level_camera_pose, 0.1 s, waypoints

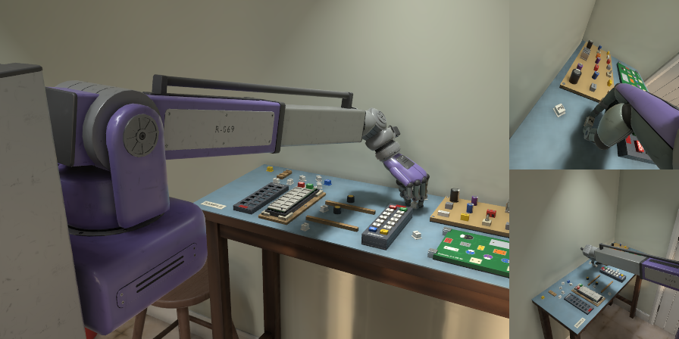R 395 544 1241, 13 98 12, 69 0 -73, 6, tips 15 30 122, 15 65 123, 6 37 87, -8 32 78, -18 32 70. Base. Camera 559, -1 34 94, 100 3 0
R599636560513598512569500427006t500500500i500500500m500500500r500500500l500500500 B500500500

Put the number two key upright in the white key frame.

R599637560513598512569500428000t500506500i501495499r500500499
